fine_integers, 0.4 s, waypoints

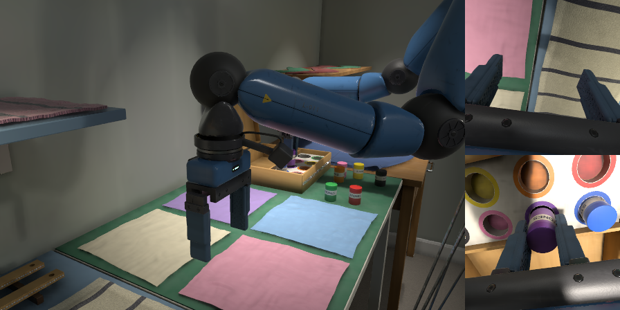R 596 -228 88, 0 0 -100, 0 100 0, 33. L 412 485 166, 0 0 -100, 0 100 0, 94. Base. Camera 146 886 426, 50 -82 -27, -85 -52 -1
59553,-22841,8773,24,-31416,-17,3292,41164,48514,16629,0,-31411,1,9400,0,0,0

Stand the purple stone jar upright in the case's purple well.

59653,-22924,7802,22,-31430,-25,3011,41170,48521,16618,0,-31413,1,9400,-5,-2,1
